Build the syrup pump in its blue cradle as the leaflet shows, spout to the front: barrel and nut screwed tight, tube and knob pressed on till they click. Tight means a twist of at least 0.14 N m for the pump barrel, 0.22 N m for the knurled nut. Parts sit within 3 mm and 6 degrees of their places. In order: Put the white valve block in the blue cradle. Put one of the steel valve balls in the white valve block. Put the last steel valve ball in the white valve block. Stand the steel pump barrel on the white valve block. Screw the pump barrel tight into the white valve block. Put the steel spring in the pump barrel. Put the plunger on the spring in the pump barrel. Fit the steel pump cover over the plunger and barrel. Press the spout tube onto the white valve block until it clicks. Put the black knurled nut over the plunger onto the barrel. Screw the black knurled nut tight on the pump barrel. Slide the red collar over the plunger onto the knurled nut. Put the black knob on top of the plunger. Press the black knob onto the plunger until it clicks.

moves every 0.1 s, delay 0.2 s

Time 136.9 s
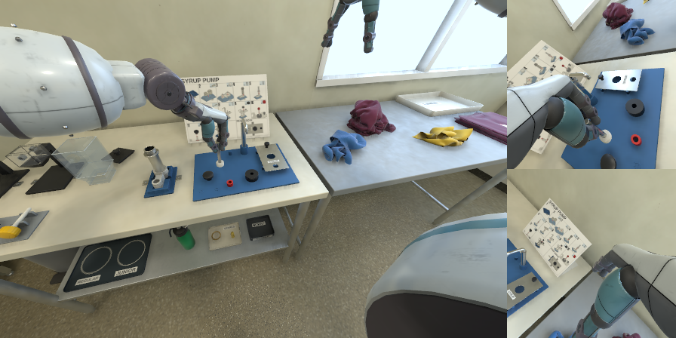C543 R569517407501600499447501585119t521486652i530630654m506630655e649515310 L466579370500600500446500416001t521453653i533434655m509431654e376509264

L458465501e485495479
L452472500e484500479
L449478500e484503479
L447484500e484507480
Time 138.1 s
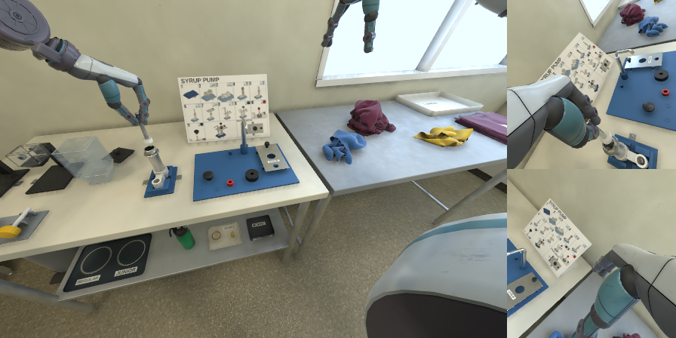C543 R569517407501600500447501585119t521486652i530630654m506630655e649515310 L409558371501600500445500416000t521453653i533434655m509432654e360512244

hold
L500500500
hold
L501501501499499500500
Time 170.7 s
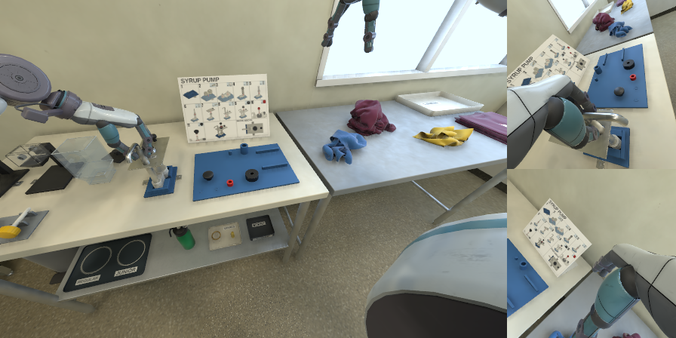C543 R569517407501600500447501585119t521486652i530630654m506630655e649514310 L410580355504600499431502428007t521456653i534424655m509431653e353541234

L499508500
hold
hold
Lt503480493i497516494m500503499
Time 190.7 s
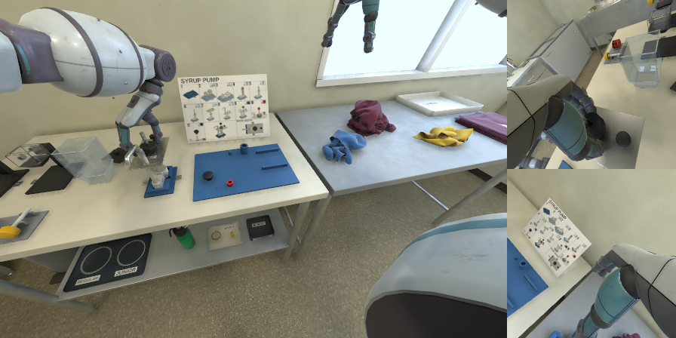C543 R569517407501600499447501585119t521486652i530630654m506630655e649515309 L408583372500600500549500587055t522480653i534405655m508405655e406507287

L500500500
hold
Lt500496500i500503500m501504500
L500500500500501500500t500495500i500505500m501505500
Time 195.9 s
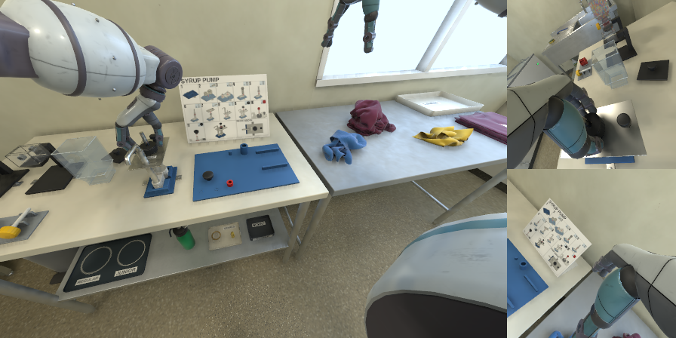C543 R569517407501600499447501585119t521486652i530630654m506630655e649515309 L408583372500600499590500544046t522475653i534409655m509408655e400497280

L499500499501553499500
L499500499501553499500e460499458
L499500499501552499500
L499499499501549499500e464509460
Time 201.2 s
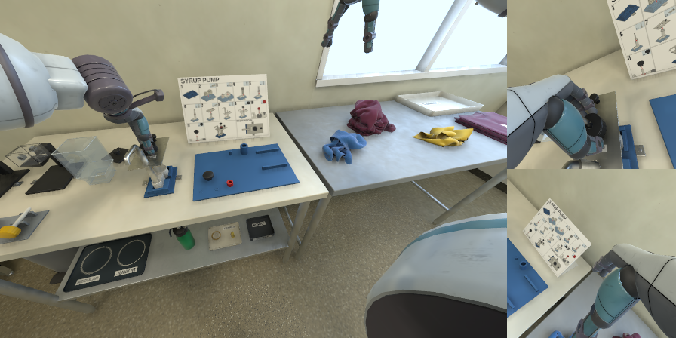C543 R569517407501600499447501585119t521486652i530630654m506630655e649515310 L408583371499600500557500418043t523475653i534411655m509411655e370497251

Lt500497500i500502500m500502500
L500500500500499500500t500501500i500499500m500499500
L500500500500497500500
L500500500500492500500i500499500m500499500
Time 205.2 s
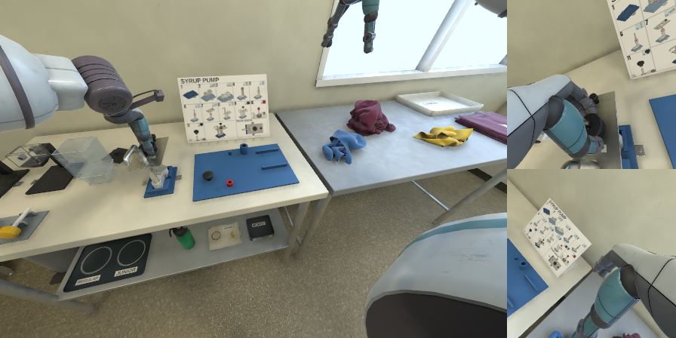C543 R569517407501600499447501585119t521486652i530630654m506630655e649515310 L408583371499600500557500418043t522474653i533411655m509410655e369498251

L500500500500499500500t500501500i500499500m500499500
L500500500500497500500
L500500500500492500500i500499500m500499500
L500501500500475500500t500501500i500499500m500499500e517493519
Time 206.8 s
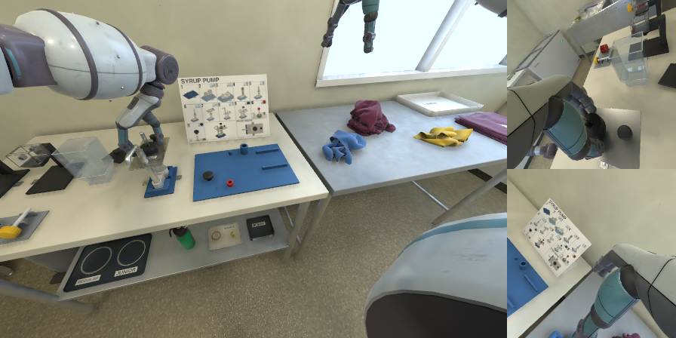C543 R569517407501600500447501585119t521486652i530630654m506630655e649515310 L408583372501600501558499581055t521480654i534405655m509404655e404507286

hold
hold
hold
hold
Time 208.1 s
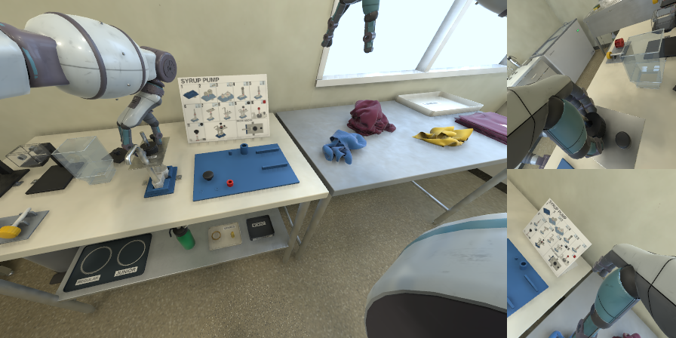C543 R569517407501600500447501585119t521486652i530630654m506630655e649515310 L408583372500600500551500586048t521476654i534408655m509408655e406508288

L500500500500543500500t500493498i500504499m500505498
L500500499500550500500t501489498i499508499m500509498e477473474
L500500498501552499500t501486498i499508499m500509498
L500500499501552499500e463487465
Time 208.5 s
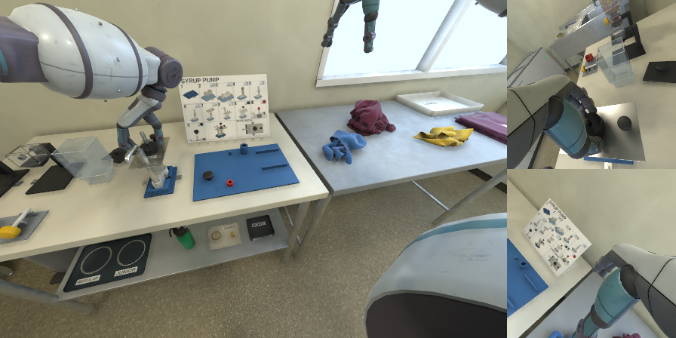C543 R569517407501600499447501585119t521486652i530630654m506630655e649515310 L408584372499600499585501552045t521474653i534409654m509409655e401502283

L499500499500552499500e458498463
L499500500500552499500
L499500500501552499500e459502458
L499500499501552499500
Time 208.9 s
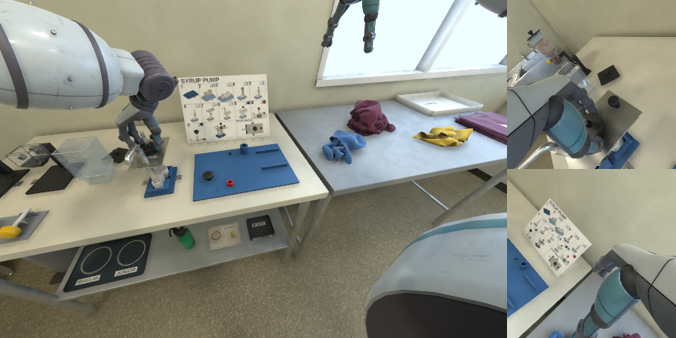C543 R569517407501600500447501585119t521486652i530630654m506630655e649515310 L408584371499600499598500478044t522474653i534410655m509410655e387496270

L499500499501548499500e464510460
L498499500501530498500
L498499501501511498500
hold
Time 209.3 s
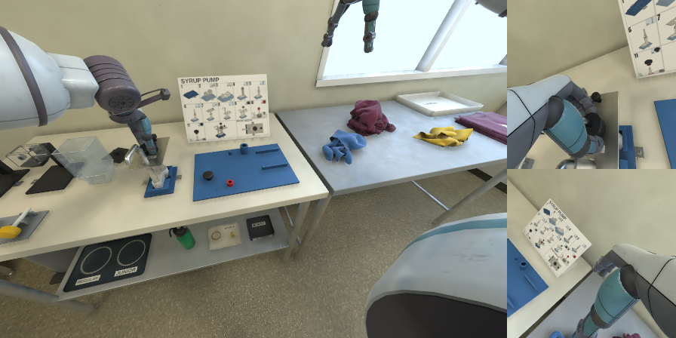C543 R569517407501600500447501585119t521486652i530630654m506630655e649515310 L408584371498600499560500420044t522474653i534410655m509410655e372498254

L500500501t499486497
hold
hold
Lt499490498i499504499m500505498
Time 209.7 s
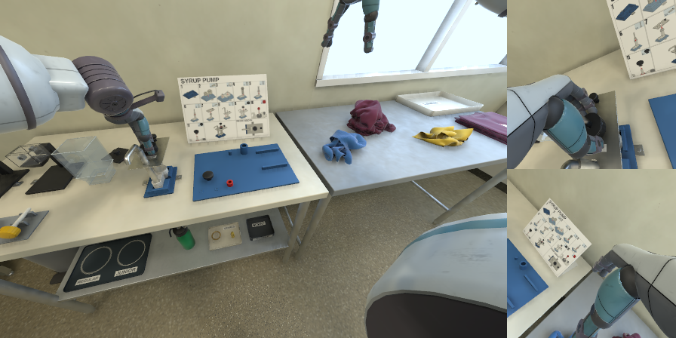C543 R569517407501600499447501585119t521486652i530630654m506630655e649515310 L408584371500600500557500418044t522474653i534410655m509410655e369499251

L500500500500499500500t500497500i500501500m500501500
L500500500500497500500t500501500i500499500m500499500
L500499500500492500500e507495507
L500500501500475500500i500499500m500499500
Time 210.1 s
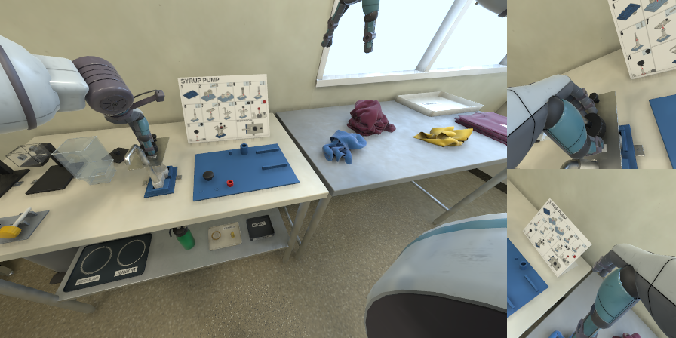C543 R569517407501600500447501585119t521486652i530630654m506630655e649515310 L408584371500600500558500418045t522475654i534410655m509410655e369499251

L500500501500457501500t501500500i500499500m500499500e530490533
L501501501500447501500t501502500i500496500m500496500
L502500502499445501500t500504500m500495500e540501544
L502501501499445501500m500497500
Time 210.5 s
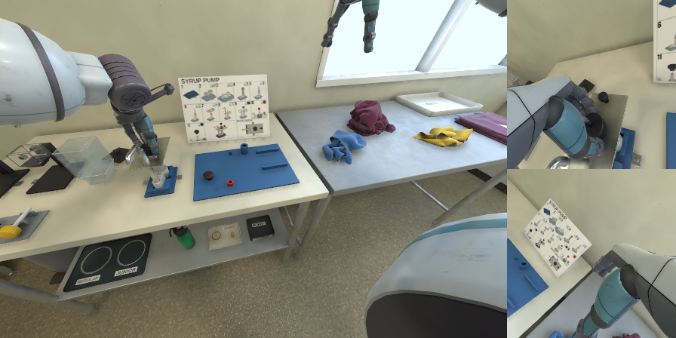C543 R569517407501600500447501585119t521486652i530630654m506630655e649514310 L408583371501600501587500450048t522477654i534408655m509408655e376497258

L501500501498446501500t499502500e539513541
L500501500498446501500t499500500
L500500501499446501500t500499500e533521533
L501501501499446501500e534518530
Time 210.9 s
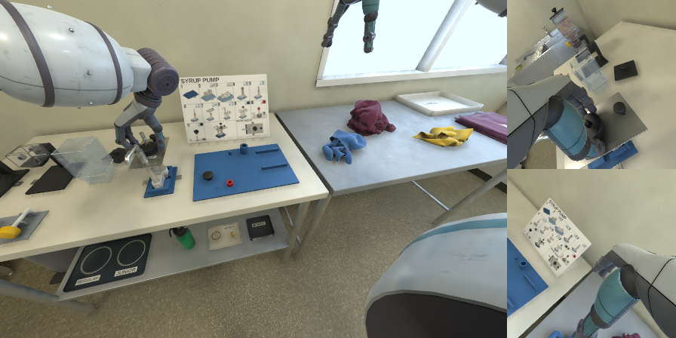C543 R569517407501600500447501585119t521486652i530630654m506630655e649514310 L408583372501600501593499536055t521481654i534405655m509405655e394502278

L501500501498449500500e531515524
L501500500498467500500
L500500500
hold
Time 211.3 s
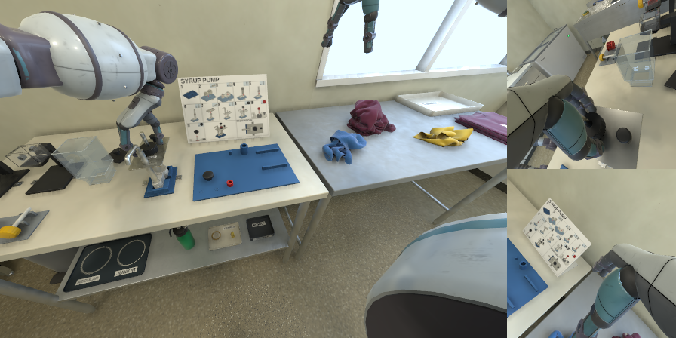C543 R569517407501600500447501585119t521486652i530630654m506630655e649515309 L408583372500600500551500586055t522480654i534405655m509405655e405508287

L500500499500500500500
L500500500
Lt500498500i500502500m500502500
L500500501500501500500t500494500i500505500m500506500
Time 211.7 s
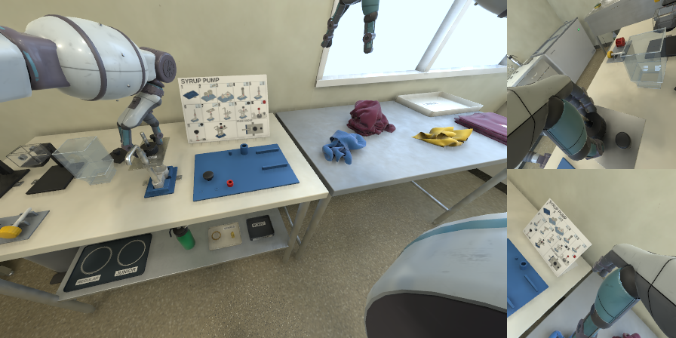C543 R569517407501600500447501585119t521486652i530630654m506630655e649515310 L408584372500600500549500587055t522480654i534405655m509405655e405509288

L500500500500503500500i500505500
L500500500500507500500t500495500i500501500m500500499
L500500500500514500500t500495500i500499500
L500500500500529500500t500498499i500502499m500503499e491481488
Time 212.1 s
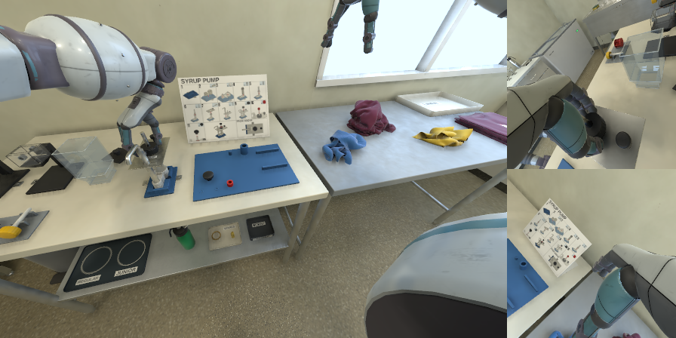C543 R569517407501600500447501585119t521486652i530630654m506630655e649515310 L408584372500600500552500585046t522475654i534408655m509408655e405509288

L500500500500543500500t500494498i499506499m500508499
L500499499501551500500t500489497i499508499m500511498e476472473
L500499498501552500500t500487498
L500500498501552500500t500487498m500508498e469479466
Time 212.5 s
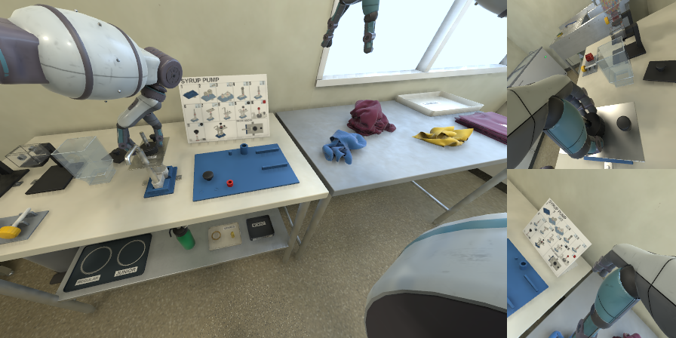C543 R569517407501600499447501585119t521486652i530630654m506630655e649515310 L408584372500600499590500544044t522474653i534410654m509409654e398500280

L500500499501552499500
L499499499500552499500e464488460
L498500499501552499500
L498500499501552499500e461502457
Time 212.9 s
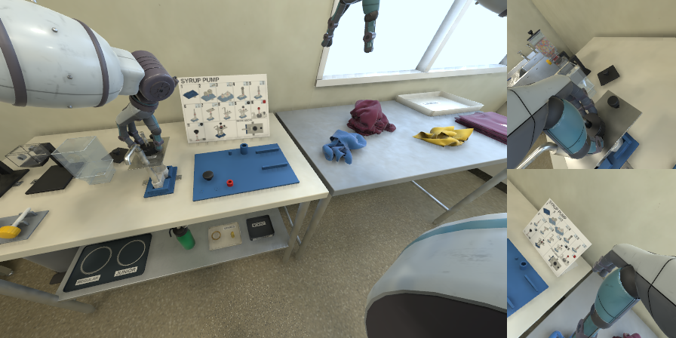C543 R569517407501600499447501585119t521486652i530630654m506630655e649515310 L408584372500600499598500478043t522474653i534411654m509409654e388494270

L498500499501548499500
L498499500501531499500
hold
hold
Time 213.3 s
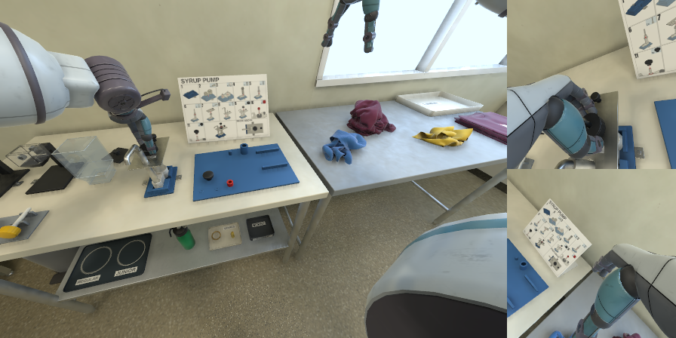C543 R569517407501600500447501585119t521486652i530630654m506630655e649515310 L408584371498600499560500420043t523474653i534411654m509409654e374494254

hold
hold
hold
L499500500t499490499i500503500m500505499
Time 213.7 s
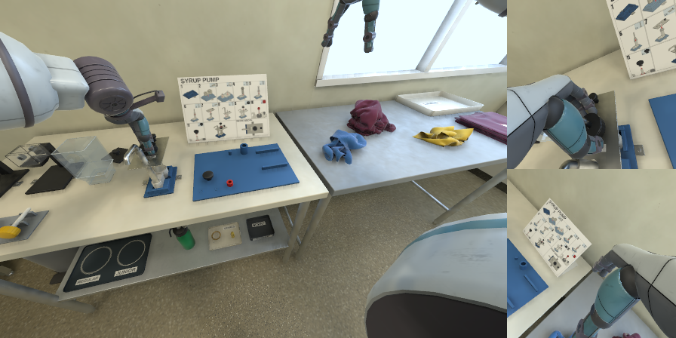C543 R569517407501600499447501585119t521486652i530630654m506630655e649514309 L408584371499600500556500417043t522474653i534411654m509409654e371495251

L500500500500499500500t500497500i500501500m500502500
L500500500500497500500t500501500i500499500m500499500
L500500500500492500500e507494506
L499500500500474500500i500499500m500499500
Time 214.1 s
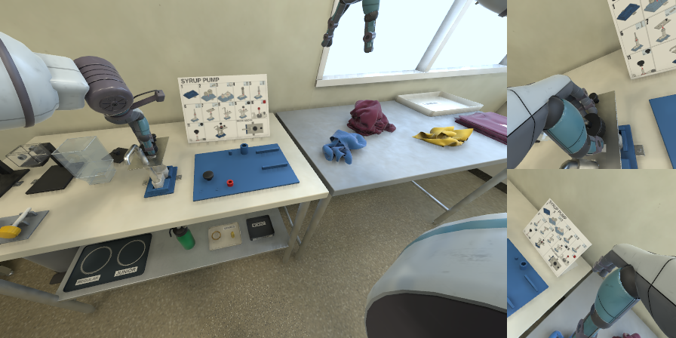C543 R569517407501600500447501585119t521486652i530630654m506630655e649514310 L408583371500600500557500418045t522475654i534411655m509409655e371496251

L500500501500456500500t500500499i500499500m500499500e531492534
L502501501499448501500t500502500i500496500m500496500
L502500502499446501500t501503500i500496500m500497500
L501501502499445501500
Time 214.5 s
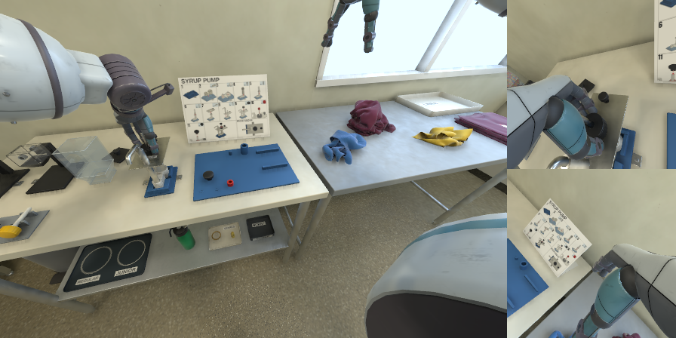C543 R569517407501600500447501585119t521486652i530630654m506630655e649514310 L408583371501600501591499459050t522478653i534408655m509407655e381493263

L501501501499445501500t500501500
L501501500498446501500e535521538
L501501500498446501500t499500500
L502500501499446501500e530524529
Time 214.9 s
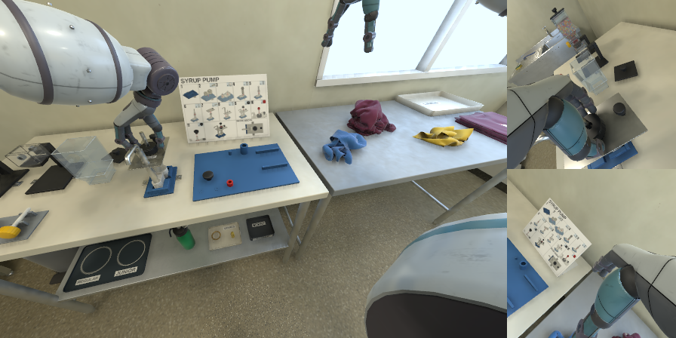C543 R569517407501600499447501585119t521486652i530630654m506630655e649514310 L408583372501600501596499527054t522480653i534405655m509405655e392498274

L501502501499449500500e527522525
L501500501499467500500
hold
hold
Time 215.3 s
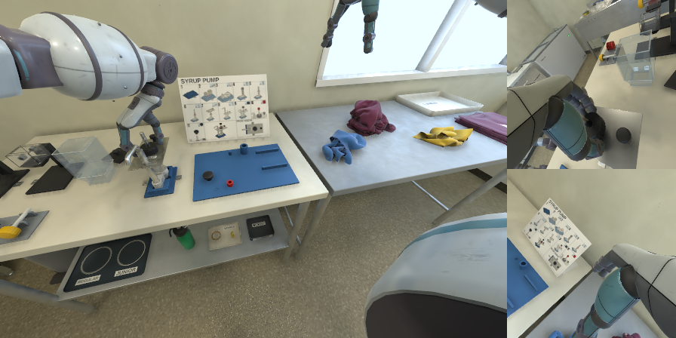C543 R569517407501600500447501585119t521486652i530630654m506630655e649515309 L408584372500600501553499585054t522480653i534405655m509405655e403508286

L500500499
hold
hold
Lt500496500i500504500m500504500
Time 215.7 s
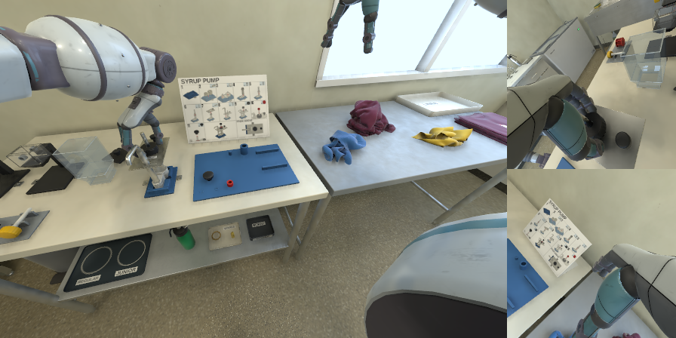C543 R569517407501600500447501585119t521486652i530630654m506630655e649515310 L408584372500600500550500587054t522480653i534405655m509405655e405509288

L500500500500502500500t500495500i500505500m500505500
L500500500500507500500t500495500i500505500m500505500
L500500500500515500500t500495500i500499500m500499500
L500500500500530500500t500501500e489483487
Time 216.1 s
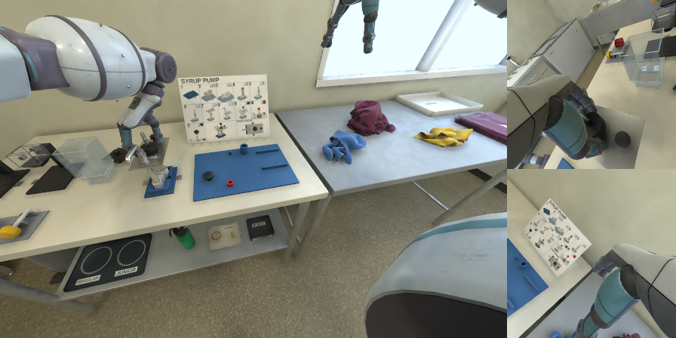C543 R569517407501600499447501585119t521486652i530630654m506630655e649515310 L408584372500600500551500586048t522476653i534408655m509408655e405509288

L500500500500543500500t500496499i499504499m500504499
L500500499500550500500t500491498i499508499m500508498e478473475
L500499499501552500500t501487498i499509499m500510498
L500499498501552500500m500508498e469478466
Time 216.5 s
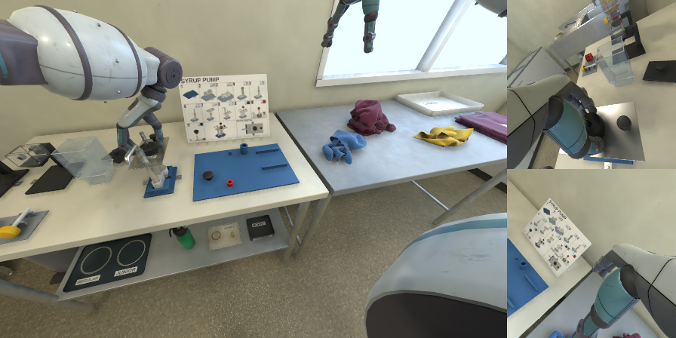C543 R569517407501600499447501585119t521486652i530630654m506630655e649515309 L408584372500600499585500552045t522474653i534409654m509407655e400503283

L499499499501552499500t500487498m500508498
L499499499500552499500e464490461
L499500499500552499500t499486497e463494458
L499500499501552499500
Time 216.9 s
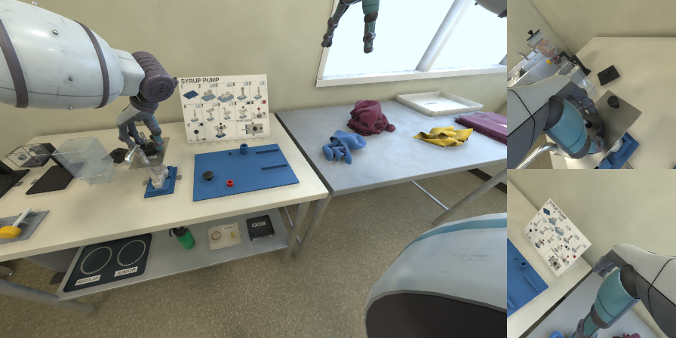C543 R569517407501600499447501585119t521486652i530630654m506630655e649515310 L408584372500600499598500478043t523474653i533411654m509409655e388495270

L498499499501548499500e463509460
L498499499501531499500
hold
hold
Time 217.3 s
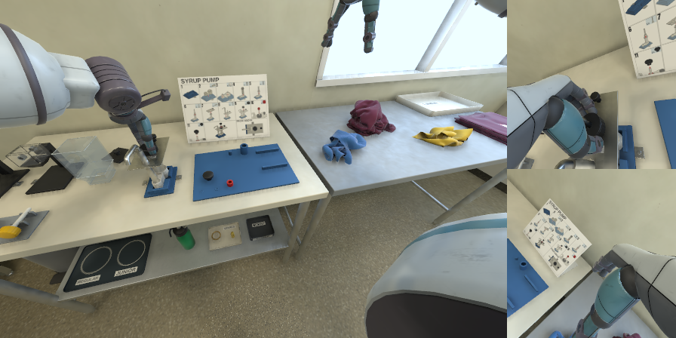C543 R569517407501600500447501585119t521486652i530630654m506630655e649515310 L408584371498600499560500420043t522474653i534411655m509409655e374495254

hold
hold
hold
L498499500
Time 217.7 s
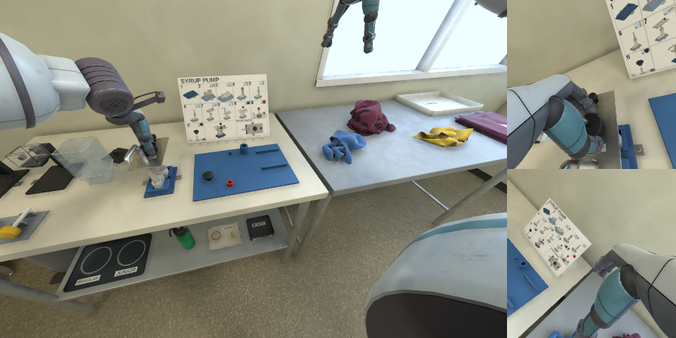C543 R569517407501600499447501585119t521486652i530630654m506630655e649515310 L408584371499600500556500417043t522474653i534411655m509409655e371496251

L498498500
hold
hold
hold
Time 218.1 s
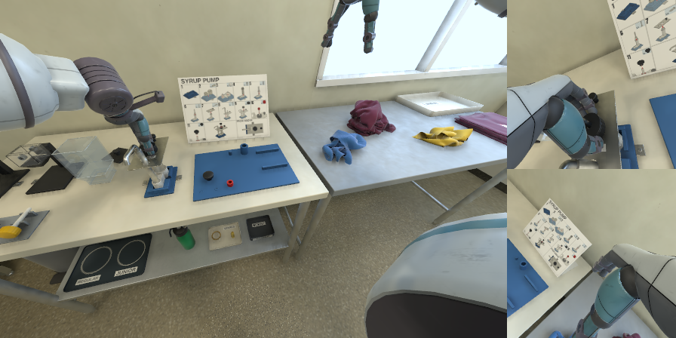C543 R569517407501600500447501585119t521486652i530630654m506630655e649515310 L408584371499600500557500418043t522474653i534411655m509409655e371496251

Lt499489498i500505499m500506498
L500498500500499500500t500496500i500502500m500502500
L500498500500497500500t500501500i500499500m500499500
L500499500500492500500
L500499500500475500500i500499500m500499500e518492519
L500500500500457500500t500500499i500499500m500499500
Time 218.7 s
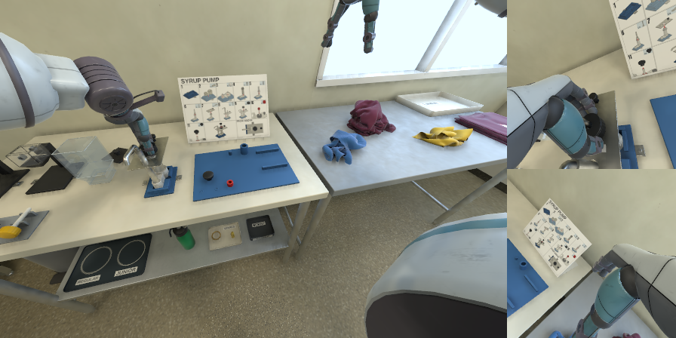C543 R569517407501600500447501585119t521486652i530630654m506630655e649515310 L408584371500600500559500420046t522476653i534410655m509408655e372496252

L502500501500447501500t500501500i500497500m500497500e539494542
L502501502499445501500t501502500i500496500m500496500
L501500502499446501500t501502500e541506543
L500501501499446501500
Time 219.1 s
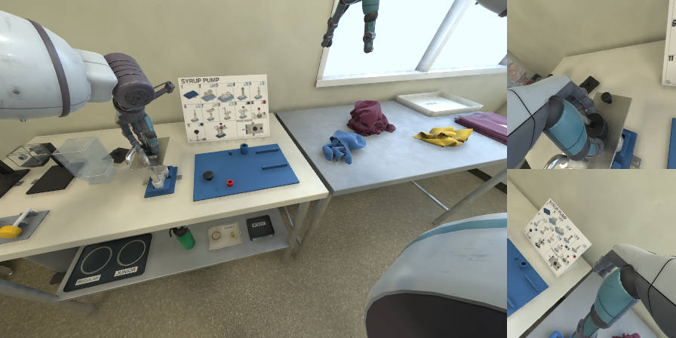C543 R569517407501600500447501585119t521486652i530630654m506630655e649514310 L407583371501600501591499459050t521478653i534409655m509407655e381494262

L501501500499445501500e536519538
L501501500498445500500i500499500
L501501501498446500500t500499500
L501502501498450500500m500501499e527524526
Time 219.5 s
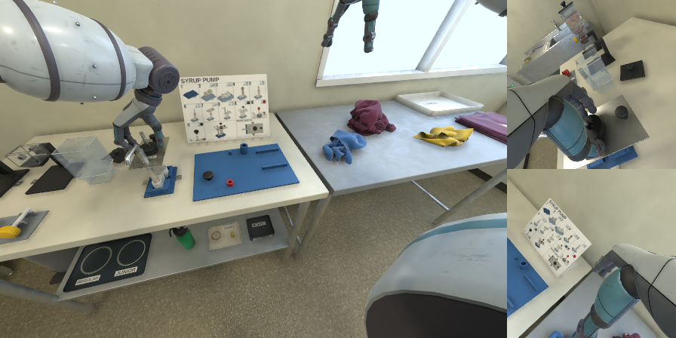C543 R569517407501600499447501585119t521486652i530630654m506630655e649514310 L407583371501600501593499536055t522480653i534406655m509404655e396498278

L501502500498468501500
L501499500499487501500
Lt499500500
L499500499
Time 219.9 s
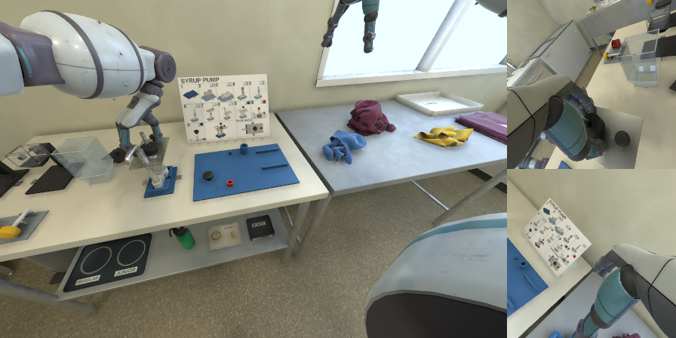C543 R569517407501600499447501585119t521486652i530630654m506630655e649514309 L408583372500600500551500586054t522479653i534405655m509405654e406507287

hold
hold
L500502501
L501502500
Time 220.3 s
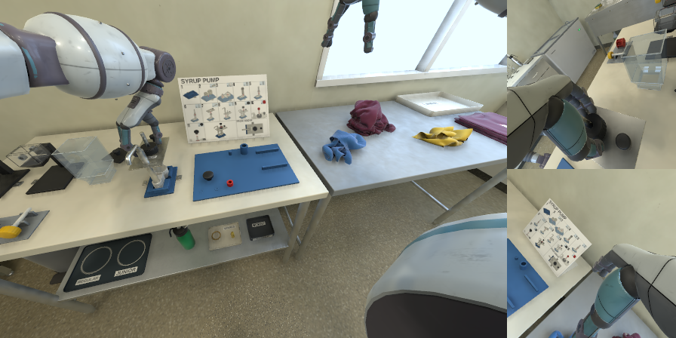C543 R569517407501600500447501585119t521486652i530630654m506630655e649515310 L408583372500600500549500587054t521479653i534405655m509405654e406508288

L501501500
hold
hold
hold
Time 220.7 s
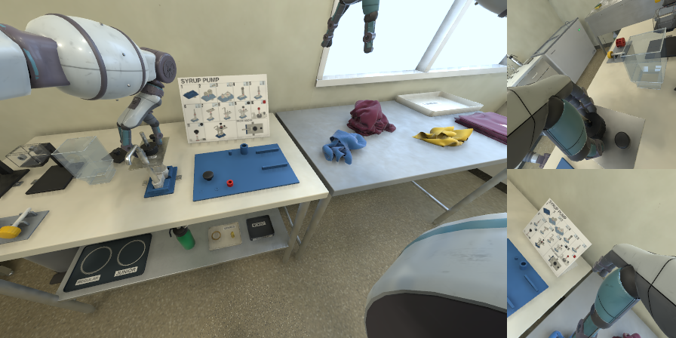C543 R569517407501600500447501585119t521486652i530630654m506630655e649515310 L408584372500600500549500587054t521479653i534405655m509405654e406508288

L500501500500501500500t500497500i500503500m500503500
L500500500500503500500t500496500i500505500m500504500
L500500500500507500500t500496500i500505500m500504500
L500500500500514500500t500496500i500505500m500499500
L500500500500529500500i499500500e490482487
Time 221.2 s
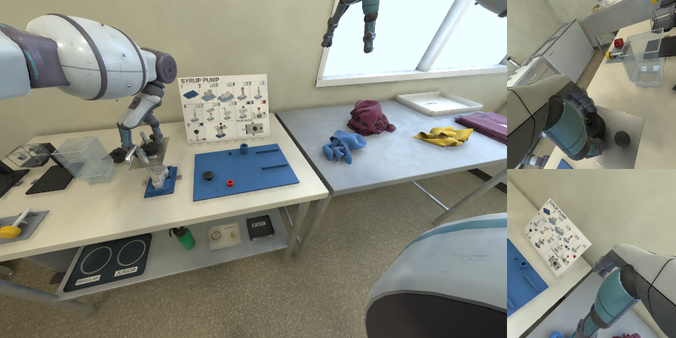C543 R569517407501600499447501585119t521486652i530630654m506630655e649515310 L408584372500600500552501586048t521476653i534408655m509407654e406508288

L500500500501544499500t500499500i499502500m500501500
L500500499500551499500t500494499i499505499m500505499e477471473
L500499498500552500500t501489498i500508498m500508498
L500499498501552500500t500488498e462490466
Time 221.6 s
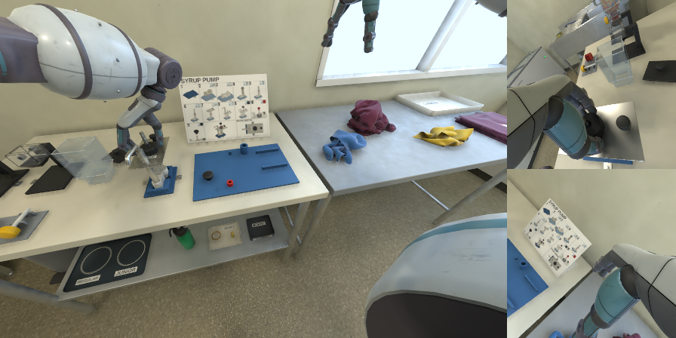C543 R569517407501600499447501585119t521486652i530630654m506630655e649514309 L408584372500600500585500552046t522475653i533409655m509407654e401502283

L500499499501552499500t500486498i500506499m500507499
L499499499501553499500
L499499499501553499500m500506499e460498457
L498499499501552499500
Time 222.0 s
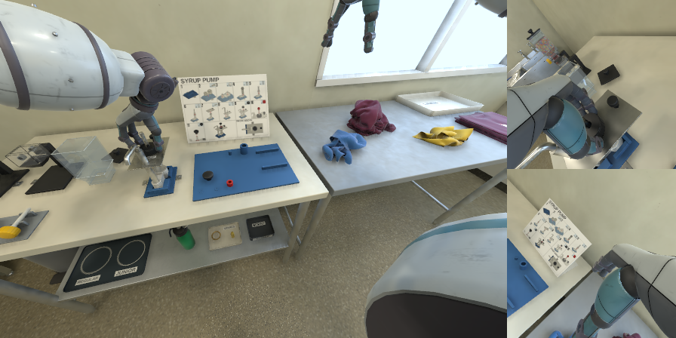C543 R569517407501600499447501585119t521486652i530630654m506630655e649515310 L408584372500600499598500479043t522474653i534411654m509409654e387496270

L498500499501549499500e464508459
L498500500501531499500
L499499500502512499500
L500500501501502499500
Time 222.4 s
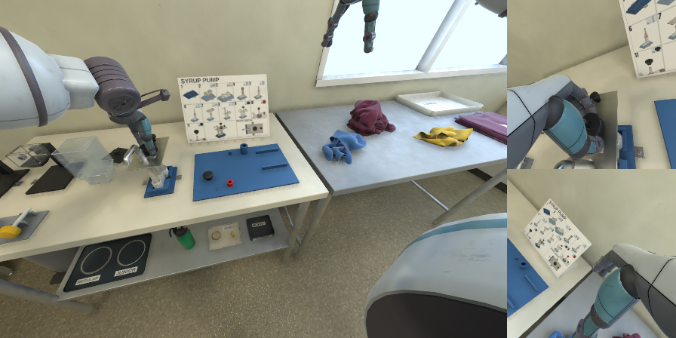C543 R569517407501600500447501585119t521486652i530630654m506630655e649515310 L408584371499600499560500420043t522474653i534411654m509409654e372497254

hold
hold
hold
Lt499490498i499504499m500505499
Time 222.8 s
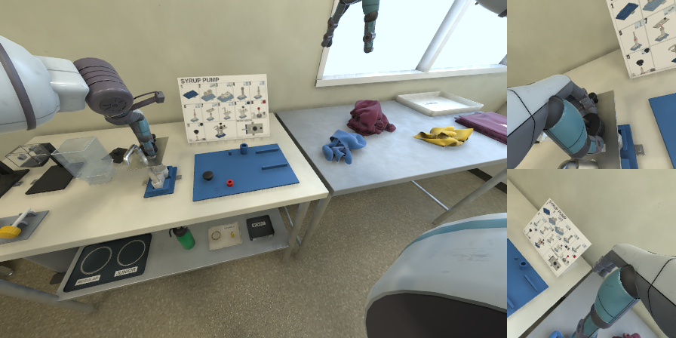C543 R569517407501600499447501585119t521486652i530630654m506630655e649515310 L408584371499600500556500417043t522474653i534411654m509409654e370498251

L499500500500499500500t500497500i500501500m500502500
L500500500500496500500t500501500i500499500m500499500
L500500501500491500500
L500500501500475500500i500499500m500499500e517493519
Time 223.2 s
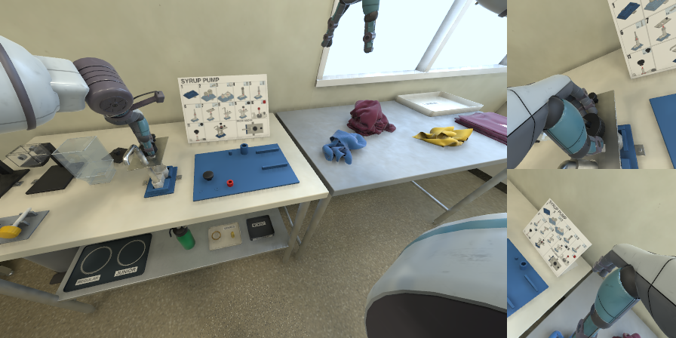C543 R569517407501600500447501585119t521486652i530630654m506630655e649515310 L408584371500600500558500418044t522475653i534411654m509409655e370498251

L500500500500457500500t500500499i500499500m500499500
L502500501500448501500t500502500i500497500m500497500e538494542
L502501502499446501500t501503500i500495500m500496500
L501500502499445501500i500497500m500497500e541507544
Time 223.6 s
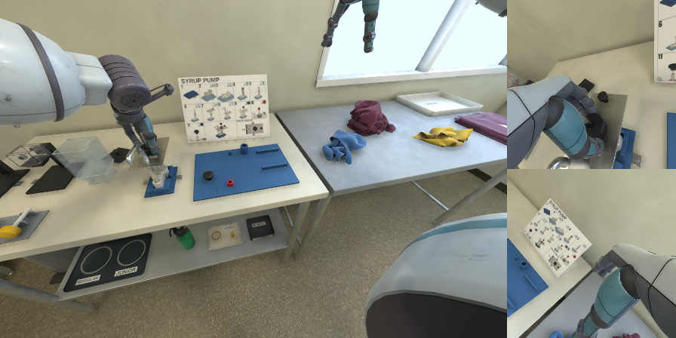C543 R569517407501600500447501585119t521486652i530630654m506630655e649514310 L408584371501600501587499451049t521478653i534409654m509408655e376497258

L500501501498445501500t500501500i500498500m500499500
L501500500498446501500e536518537
L501500500499446501500
L501500501499446501500e531523530
